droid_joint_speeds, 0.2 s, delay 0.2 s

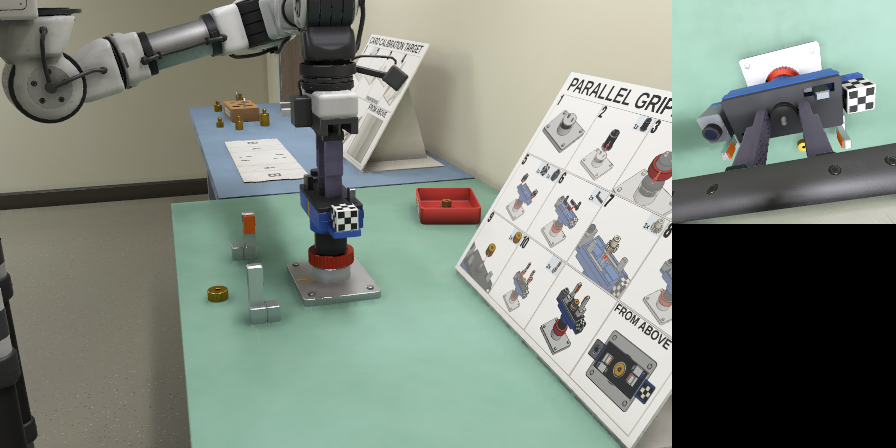R joints -5 102 82 107 76 94 88, 541 -361 137, 0 0 -100, -20 -98 0, 31. Torso joints 567. Base. Camera 178 -1156 367, 40 86 -31, 90 -43 -2

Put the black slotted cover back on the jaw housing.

[0.02, 0.09, -0.11, -0.06, -0.11, 0.09, 0.01, 0.62, 0.001, 0.000, 0.000, 0.00]
